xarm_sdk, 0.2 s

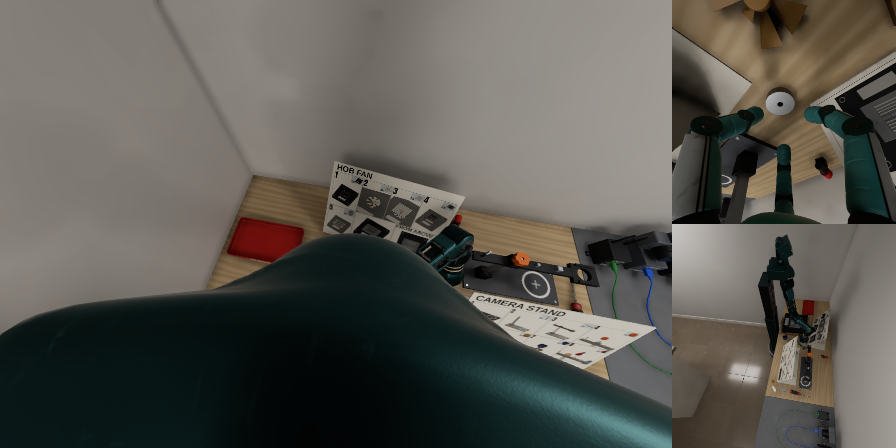R 312 -317 906, 18 -16 -97, 97 19 15, 56, tips 0 -36 153, 31 18 153, -31 18 153. Base. Camera 89 10 1691, 40 7 -91, 17 -99 0
arm.set_servo_cartesian([312.4, -316.9, 905.6, 171.2, 11.2, 99.2])
arm.set_gripper_position(321)
arm.move_thumb(0.0, -36.2, 152.6)
arm.move_index(31.3, 18.1, 152.8)
arm.move_middle(-31.5, 18.2, 152.8)
base.move(0.0, 0.0, 0.0)

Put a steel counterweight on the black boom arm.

arm.set_servo_cartesian([310.4, -317.8, 896.1, 177.5, 4.9, 113.6])
arm.move_thumb(0.0, -36.3, 152.6)
arm.move_index(31.3, 18.3, 152.8)
arm.move_middle(-31.7, 18.0, 152.7)
